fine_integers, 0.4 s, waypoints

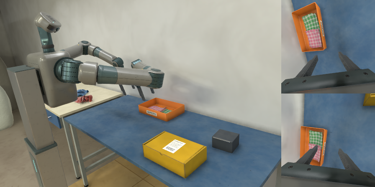R 654 -129 231, 29 1 -96, -96 0 -29, 90. L 654 106 232, 29 0 -96, -96 0 -29, 90. Base. Camera -351 -1289 751, 60 74 -31, 75 -65 -11
65419,-12943,23101,-20642,20613,-2961,9018,65422,10624,23156,-20677,20661,-3024,9004,0,0,0

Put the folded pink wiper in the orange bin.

65008,-13299,23267,-20735,20689,-2902,9018,65049,10715,23317,-20711,20688,-2897,9004,-2,4,-6
